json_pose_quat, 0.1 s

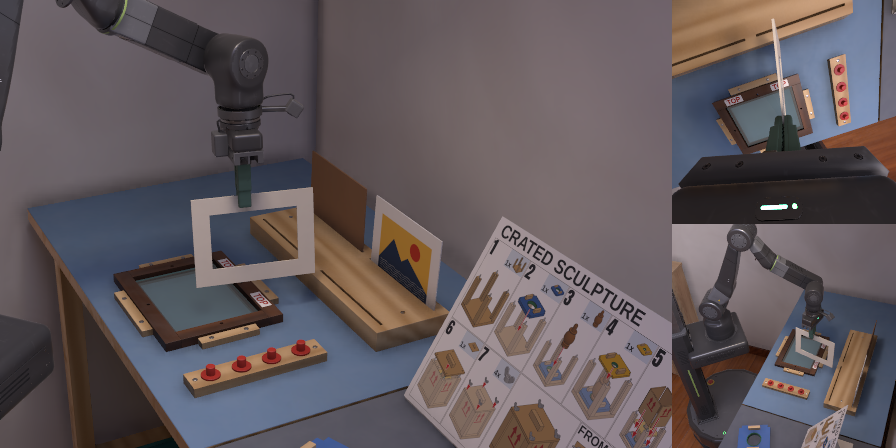R 431 -325 200, -8 -7 -99, -80 -59 10, 1. Base. Camera -983 -976 905, 85 30 -43, 34 -94 3
{"arm": {"position": [0.431, -0.325, 0.200], "rotation": [0.049, 0.891, -0.450, -0.019], "gripper": 0.001}, "base": [0.000, 0.000, 0.000]}

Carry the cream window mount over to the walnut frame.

{"arm": {"position": [0.424, -0.295, 0.197], "rotation": [0.065, 0.777, -0.625, -0.045], "gripper": 0.000}}
